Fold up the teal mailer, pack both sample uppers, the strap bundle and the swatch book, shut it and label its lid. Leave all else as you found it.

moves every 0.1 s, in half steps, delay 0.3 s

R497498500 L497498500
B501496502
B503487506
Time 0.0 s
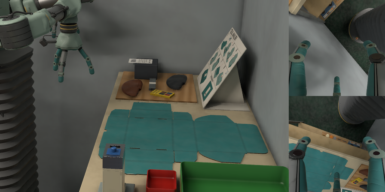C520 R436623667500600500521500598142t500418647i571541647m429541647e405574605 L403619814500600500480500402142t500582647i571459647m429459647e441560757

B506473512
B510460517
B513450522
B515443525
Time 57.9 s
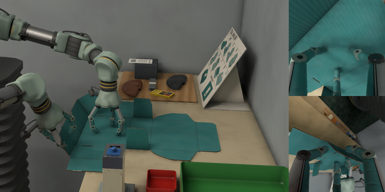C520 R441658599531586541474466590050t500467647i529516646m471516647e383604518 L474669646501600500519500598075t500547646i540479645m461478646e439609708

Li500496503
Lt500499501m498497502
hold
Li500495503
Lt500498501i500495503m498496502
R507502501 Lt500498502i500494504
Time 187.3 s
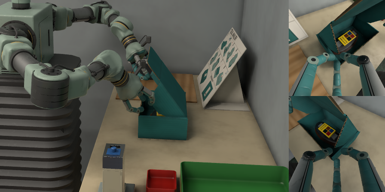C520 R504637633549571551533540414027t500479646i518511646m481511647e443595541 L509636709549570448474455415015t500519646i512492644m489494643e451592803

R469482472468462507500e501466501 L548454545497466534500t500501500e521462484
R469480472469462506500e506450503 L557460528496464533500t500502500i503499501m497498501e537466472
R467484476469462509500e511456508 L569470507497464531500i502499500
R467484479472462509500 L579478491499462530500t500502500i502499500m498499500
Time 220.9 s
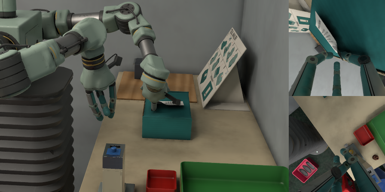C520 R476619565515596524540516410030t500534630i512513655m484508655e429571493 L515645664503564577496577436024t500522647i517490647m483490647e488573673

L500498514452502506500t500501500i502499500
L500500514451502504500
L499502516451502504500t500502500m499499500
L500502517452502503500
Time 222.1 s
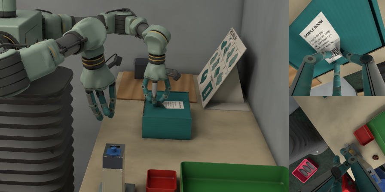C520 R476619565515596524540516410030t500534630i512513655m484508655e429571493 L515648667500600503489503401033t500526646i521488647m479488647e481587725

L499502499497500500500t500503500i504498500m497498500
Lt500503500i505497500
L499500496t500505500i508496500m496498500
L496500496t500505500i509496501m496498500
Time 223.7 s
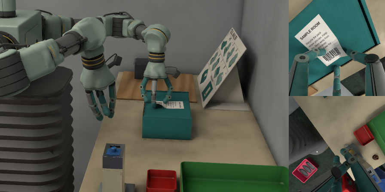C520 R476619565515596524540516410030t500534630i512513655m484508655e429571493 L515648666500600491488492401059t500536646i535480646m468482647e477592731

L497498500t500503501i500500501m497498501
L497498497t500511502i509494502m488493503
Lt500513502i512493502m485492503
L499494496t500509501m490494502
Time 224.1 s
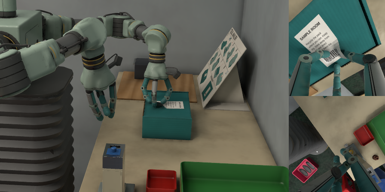C520 R477619565515596524540516410030t500534630i512513655m484508655e429571493 L515649666500600492488492401039t500529645i525486644m478487644e478592731

L499492499t500507500i513492501m492495500
L499486499500502500500t500506500i513493501m495497500
L499478501500506497500i511494501m496497500
L500476503501510496500t500501500i501500500m499499500
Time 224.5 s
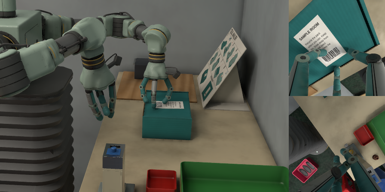C520 R476619565515596524540516410030t500534630i512513655m484508655e429571493 L515648666500600492488492401065t500541647i534480646m465480647e478592731

L499482504504514493500t500499500i496502500e500496500
L500490506506518491500t500496500i496502500m503502500e500498500
L500496506506522491500i496502500e501494499
L501496507506522491500t500495500i496503500m504503500
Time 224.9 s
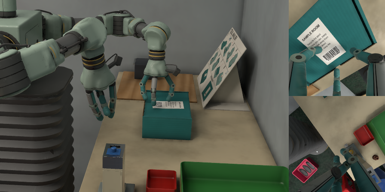C520 R477619565515596524540516410030t500534630i512513655m484508655e429571493 L515646666501600492485492401078t500546647i544475647m461477647e478590730

L501496507506522491500t500496500i496503500m504502500
L500496508506522491500t500495500i496503500m504503500
L501496507504522490500t500496500i495502500m504502500
L501498507506522489500t500495500i495502500m505503500
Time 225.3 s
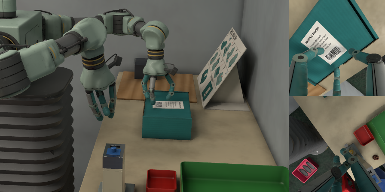C520 R476619565515596524540516410030t500534630i512513655m484508655e429572493 L516645666505600495473497404069t500541647i539478647m464479647e478589731

L501498507507522490500t500496500i495502500
L500498508506522491500t500495500i495503500m505503500
L499496507506522491500t500496500i495503500m504502500
L500502506504518493500t500495500i496503500m505503500
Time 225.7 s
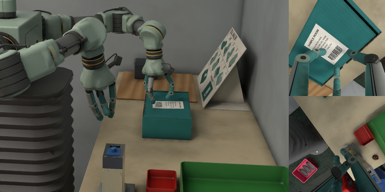C520 R476619565515596524540516410030t500534630i512513655m484508655e429572493 L517645667510599497460502408057t500536647i534480647m469482647e477587731

L499510504503514494500t500496500i496503500
L500518503501508496500i495503500
L497524503t500495499i493504498m507504498
L501522501t500499500i498501500m501500500
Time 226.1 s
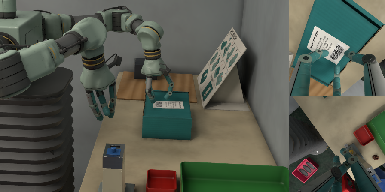C520 R476619565515596524540516410030t500534630i512513655m484508655e429572493 L517645668514599499450507414046t500530647i528484647m474485647e477586732

L504516501
L516508501t500502501
L530506501m497498501
L542506500t500503501
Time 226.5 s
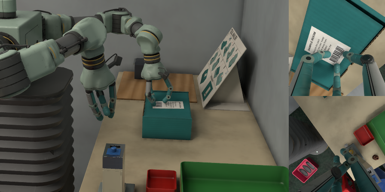C520 R476619565515596524540516410030t500534630i512513655m484508655e429572493 L517648669516599499448508415036t500526646i523487646m478487646e477588732

L550506501
L551506500m499497501
L551506500t500502501m499497501
L551506500
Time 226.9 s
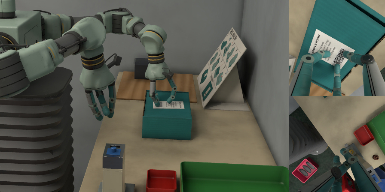C520 R476619565515596524540516410030t500534630i512513655m484508655e429572493 L522648668515599499448507415039t500527646i524486647m476488646e478588731

L552506501m499496501
L552506501
L552506501m500497502
L550508501
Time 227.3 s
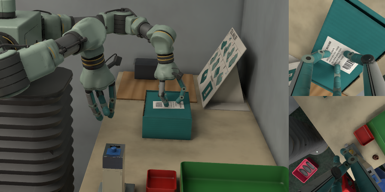C520 R476619565515596524540516410030t500534630i512513655m484508655e429572493 L530648668515599499448507415040t500528647i524486647m475487646e480587727

L545508503
L535504501
L524496501
L513486501t500499500m500496501
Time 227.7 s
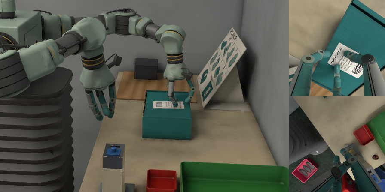C520 R476619565515596524540516410030t500534630i512513655m484508655e429572493 L538648668515599499448507415040t500529647i524486647m475487647e482587722

L506478503t500499500
L500474503m500498500
Lm500502499
hold
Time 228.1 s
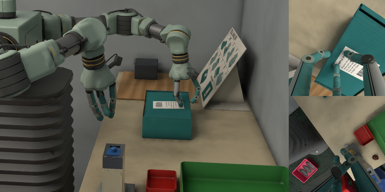C520 R477619565515596524540516410030t500534630i512513655m484508655e429572493 L543647668515599499448507415041t500529647i524486647m476484648e484586718

hold
hold
hold
hold
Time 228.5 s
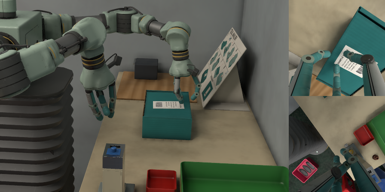C520 R476619565515596524540516410030t500534630i512513655m484508655e429572493 L543644668516599499448508415040t500528647i524486647m476485647e484584719

L497476503
L493456507t500503500i503498500m497498500e500484500
L482438524497500500500t500512500i511494500m489494500
L468436547494500500500t500514500i513493500m487493500
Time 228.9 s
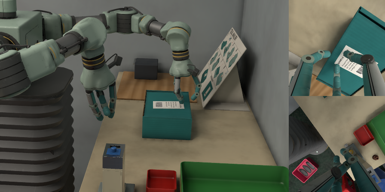C520 R477619565515596524540516410030t500534630i512513655m484508655e429572493 L543644668516599499448508415040t500528647i524486647m476486647e484584719

L451448575492500500500i510494500m490495500
L435462596490500499500
L427474611489502500500
L423480615487502501500
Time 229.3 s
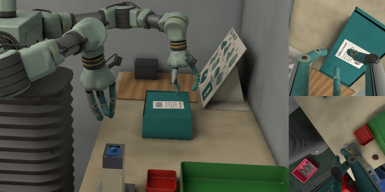C520 R477619565515596524540516410030t500534630i512513655m484508655e429571493 L540635672516599498448506415063t500540647i534481647m466480647e482580723

L424480613487502501500
L423480612487500501500
L423480612489500500500
L424478613489500500500
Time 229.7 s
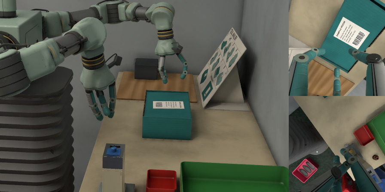C520 R476619565515596524540516410030t500534630i512513655m484508655e429571493 L528631690516598491447501415069t500543647i537479647m463479647e470579742

L423480612489502500500
L423482612489502500500
L420486609490500501500
L421490605493500501500
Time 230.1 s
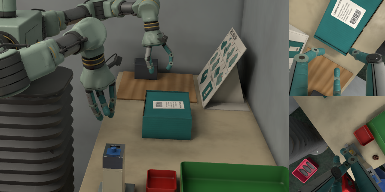C520 R476619565515596524540516410030t500534630i512513655m484508655e429571493 L515628708517597484447495415069t500543647i537479647m463479647e452581759

L430494588
L445496567
L466496540
hold
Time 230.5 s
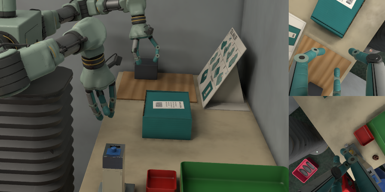C520 R476619565515596524540516410030t500534630i512513655m484508655e429571493 L502626726517596479447491416069t500543647i537479647m463479647e433582769

hold
L497498500
hold
hold
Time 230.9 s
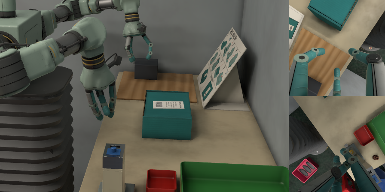C520 R476619565515596524540516410030t500534630i512513655m484508655e429571493 L497625733516596478447490416069t500543647i537479647m463479647e424583773

hold
hold
hold
hold
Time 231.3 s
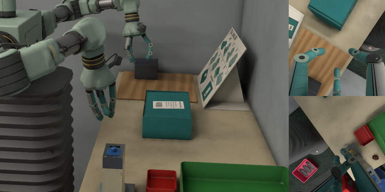C520 R476619565515596524540516410030t500534630i512513655m484508655e429571493 L497626733516596479447490416069t500543647i537479647m463479647e423583773

hold
hold
hold
hold
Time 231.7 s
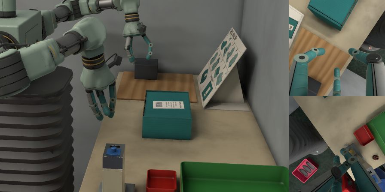C520 R477619565515596524540516410030t500534630i512513655m484508655e429571493 L497626733516596479447490416069t500543647i537479647m463479647e423583773

done
